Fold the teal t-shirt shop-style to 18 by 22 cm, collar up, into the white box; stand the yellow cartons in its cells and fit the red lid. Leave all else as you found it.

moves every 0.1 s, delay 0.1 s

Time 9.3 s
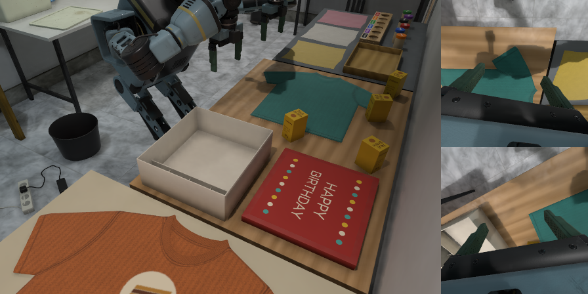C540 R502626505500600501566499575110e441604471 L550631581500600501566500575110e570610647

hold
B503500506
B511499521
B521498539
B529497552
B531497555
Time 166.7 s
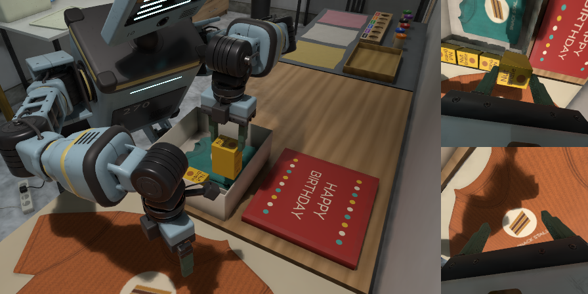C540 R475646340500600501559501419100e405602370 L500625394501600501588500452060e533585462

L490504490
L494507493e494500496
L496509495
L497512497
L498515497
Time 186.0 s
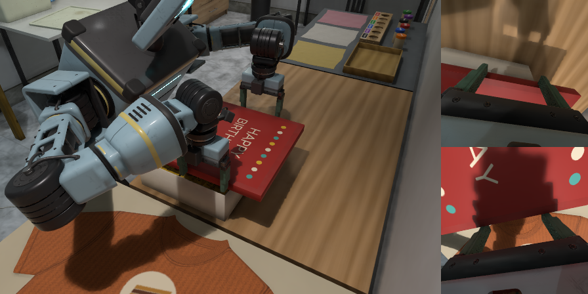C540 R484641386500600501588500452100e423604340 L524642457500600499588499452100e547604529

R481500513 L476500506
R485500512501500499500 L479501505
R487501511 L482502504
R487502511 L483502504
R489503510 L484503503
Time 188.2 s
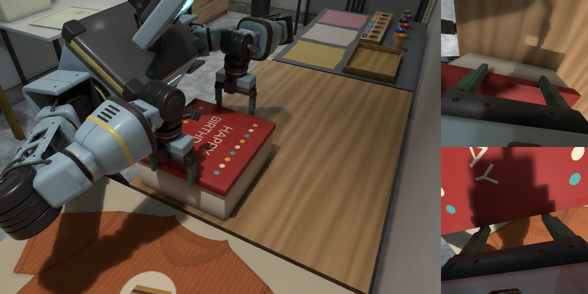C540 R468646393500600502588501452100e415607338 L508646463500600500588500452100e547605529

hold
R502500503 L497500496
L498501496
R502501502 L498501496
R503502502 L498502496
R502503503 L498502496
R502503503 L498503496
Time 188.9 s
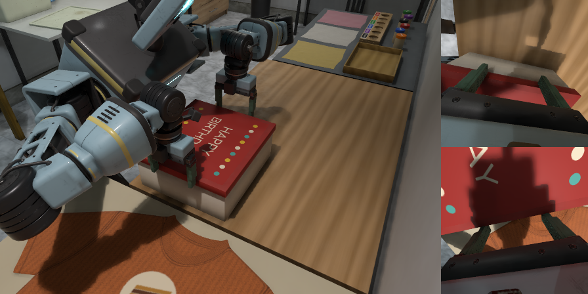C540 R469646392500600502588501452100e415607338 L509647463500600500588500452100e547605528

R502503503 L497503497
R502504503 L497504497
R502504503 L498505497
R502505503 L498505496
R503505503 L498504497
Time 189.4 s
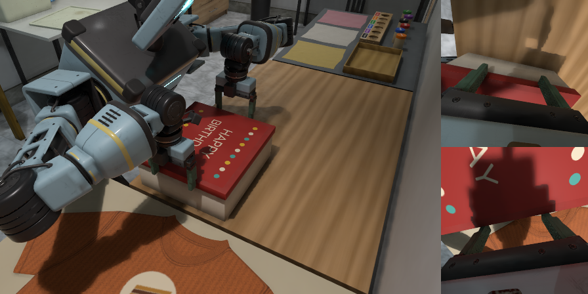C540 R469649392500600502588501452100e414608338 L509649463500600500587500452100e547607528

R502504503 L497504497
R502504503 L497504497
R502504503 L498504497
L498503497
R502502504
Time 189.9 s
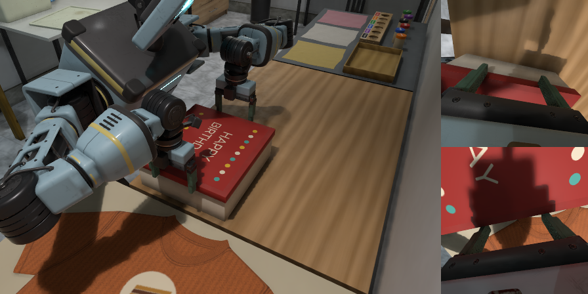C540 R469651392500600502588501452100e414609338 L509651463500600500587500452100e547608529

L497501497
hold
R503500503
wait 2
L497501496
R502501504 L497502496
R503502504
R503503504 L497503496
L497504496
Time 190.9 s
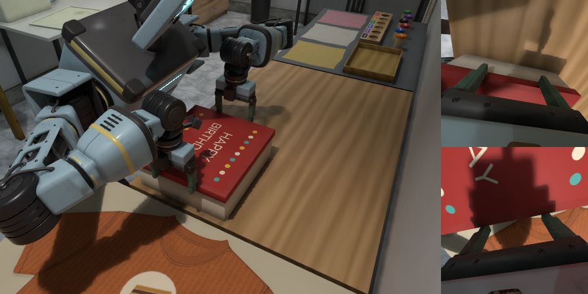C540 R469651392500600501588500452100e414610338 L509652463500600500587500452100e548608529

R503503503
R502502504 L498503496
hold
hold
hold
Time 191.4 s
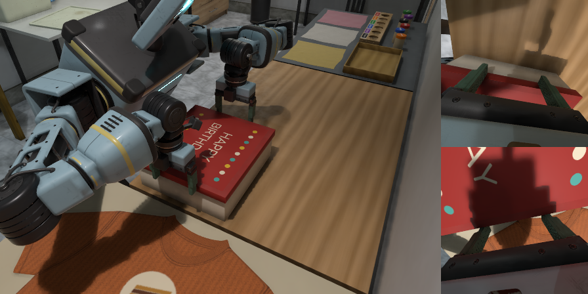C540 R469652392500600502588501452100e414610338 L509652463500600500587500451100e548609529

hold
R502501502 L498500497
R501501500 L499499499
R500499499 L500497500
R498496498 L501495502
R498491498500500499500 L501491502
